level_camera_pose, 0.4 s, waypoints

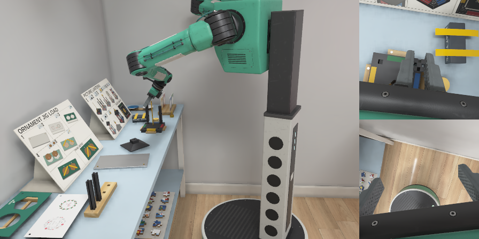R 456 172 1974, -15 93 33, 96 6 27, 110. L -226 495 1715, -59 81 7, 13 0 99, 15. Base. Camera 637, -2 33 94, 100 5 0
R614543744485593533596506527110 L444624679441581507513500599015 B500500500

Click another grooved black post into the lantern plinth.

L444625679441581507513500599000 B501500500
